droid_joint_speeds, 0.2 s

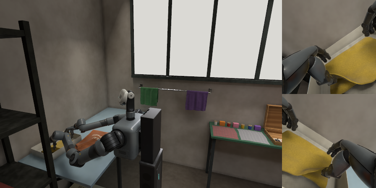R joints 61 31 -62 66 29 -44 64, 796 -80 871, 24 14 -96, 97 0 25, 55, tips 17 11 124, 27 83 125, 6 83 125, -16 83 121. L joints 50 18 -33 63 13 -52 41, 800 113 874, 26 -7 -96, -97 0 -26, 62, tips 16 -8 124, 27 -86 125, 6 -86 125, -16 -86 121. Torso joints 597. Base. Camera -428 933 1680, 38 -89 -26, -92 -39 -1

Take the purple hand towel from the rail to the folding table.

[0.06, 0.11, 0.07, 0.20, 0.14, -0.20, -0.07, 0.17, 0.000, -0.028, 0.001, 0.002, 0.031, 0.001, 0.000, 0.030, 0.001, -0.002, 0.024, 0.000, 0.05, 0.05, 0.06, 0.17, 0.09, -0.22, -0.06, 0.17, 0.000, 0.009, 0.000, -0.003, -0.010, 0.000, 0.000, -0.009, 0.000, -0.002, -0.015, 0.000, 0.000, 0.000, 0.000, 0.00]
